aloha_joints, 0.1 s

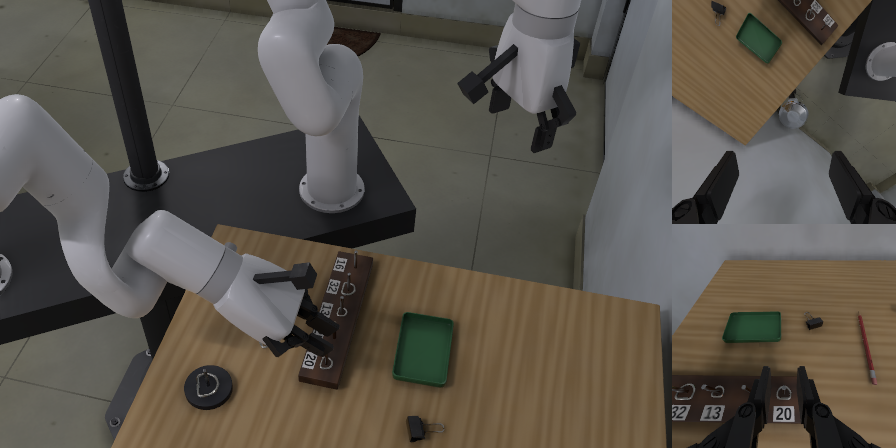R joints 26 29 24 128 -4 -30 -12, 470 160 92, 45 69 -56, 84 -55 0, 27. L joints -51 -23 19 113 10 88 -118, 391 485 322, 4 -3 -100, -99 -11 -4, 89. Camera 1092 -41 1009, -64 24 -73, 34 94 0
[-0.896, -0.408, 0.324, 1.975, 0.178, 1.540, -2.060, 1.00, 0.446, 0.502, 0.419, 2.242, -0.064, -0.522, -0.202, 0.31]

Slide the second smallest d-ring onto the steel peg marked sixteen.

[-0.896, -0.407, 0.324, 1.975, 0.177, 1.540, -2.060, 1.00, 0.472, 0.534, 0.399, 2.237, -0.042, -0.552, -0.218, 0.31]
